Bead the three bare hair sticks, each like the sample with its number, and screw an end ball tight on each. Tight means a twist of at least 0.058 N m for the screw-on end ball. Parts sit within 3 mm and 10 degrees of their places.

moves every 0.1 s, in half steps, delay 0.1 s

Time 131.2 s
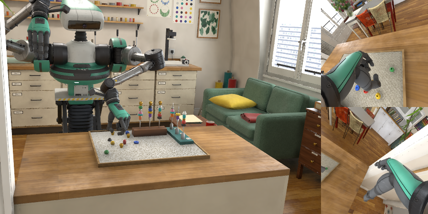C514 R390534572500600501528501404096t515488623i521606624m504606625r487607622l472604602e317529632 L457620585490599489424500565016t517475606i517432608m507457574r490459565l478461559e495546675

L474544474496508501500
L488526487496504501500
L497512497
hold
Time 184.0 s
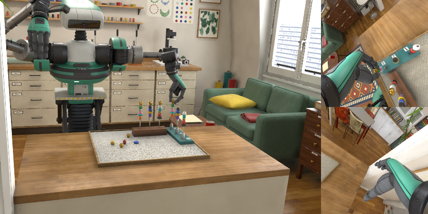C514 R390534572500600501528501404096t515488623i521606624m504606625r487607622l472604602e316529632 L522594659467594493409466478009t515465624i524442626m506441625r490460559l479460554e518547745

L497500497498618501500l500499498e499508504
L498500499499618498500t501489497
L496500499498618499500
L494500500498618501500t500489497r499499499l500499499
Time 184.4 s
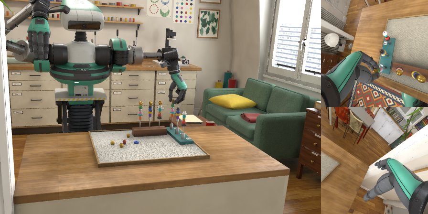C514 R390534572500600501528501404096t515488623i521606624m504606625r487607622l472604602e317530632 L522594659472594520421466552009t515465624i523442626m506441625r491459557l479459552e517548751

L494500500498618501500
L494500500500618500500
L492500502500618500500r500498499
L492500502500618500500
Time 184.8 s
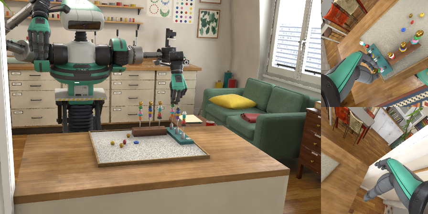C514 R390534572500600501528501404096t515488623i521606624m504606625r487607622l472604602e317529632 L522594659495594535484465592009t515465624i523442626m505441625r490458556l478458551e516547753

L493500504499618502500
L493500506499618502500
L493500506500618500500
L494500508500618500500e514504438
